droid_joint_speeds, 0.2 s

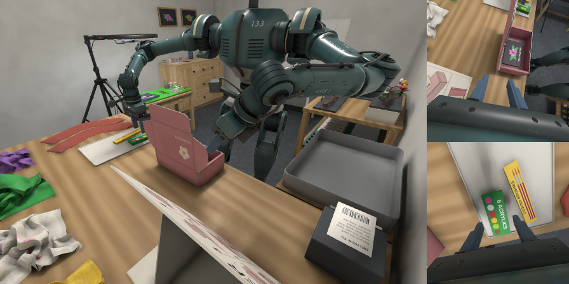R joints 61 69 -81 105 76 -75 48, 407 -353 64, 0 1 -100, -19 -98 -1, 64. L joints 72 42 -70 80 106 -77 -62, 529 145 193, -5 -58 -82, -100 9 0, 40. Torso joints 438. Base. Camera 886 371 450, -72 -48 -51, -55 84 -2

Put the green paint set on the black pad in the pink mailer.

[-0.09, -0.04, -0.03, -0.08, -0.06, 0.11, -0.02, 0.42, 0.00, 0.00, 0.00, 0.00, 0.00, 0.00, 0.00, 0.64, 0.000, 0.000, 0.000, 0.00]
